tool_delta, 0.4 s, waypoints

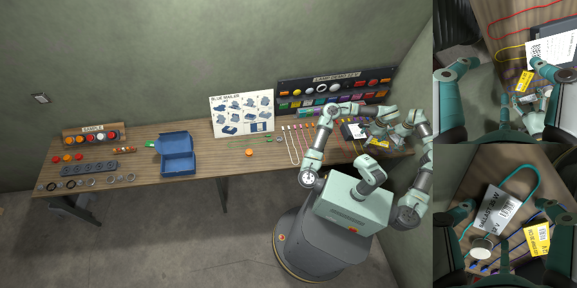R 1004 1373 859, 0 100 0, -96 0 -27, 112, tips 0 -63 147, 56 32 146, -56 32 146. L 772 1240 789, -1 100 0, -33 0 94, 96, tips 0 56 147, 48 -28 146, -48 -28 147. Base. Camera 2238, -9 83 55, 99 10 0

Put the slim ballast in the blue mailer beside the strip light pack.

R500494500500500500481t500509500i490494500m509495500 L500500500500500500501t500500500i500500500m500500500 B500500500
